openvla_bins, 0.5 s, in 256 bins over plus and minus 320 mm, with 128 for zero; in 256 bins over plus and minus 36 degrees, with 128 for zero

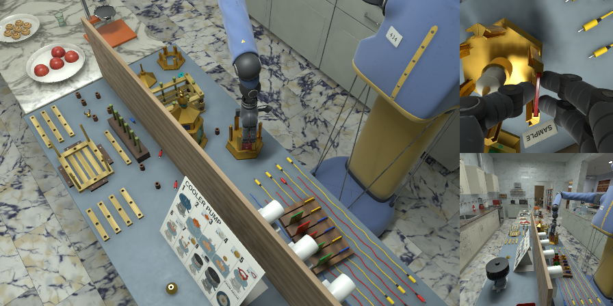R 72 -72 1560, 0 61 79, 9 79 -61, 2, tips 0 -12 176, 15 12 178, -15 12 178. Base. Camera 2202, 0 -56 -83

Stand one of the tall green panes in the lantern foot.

128 128 128 128 128 128 23 128 126 128 128 130 128 128 130 128 128 128 128
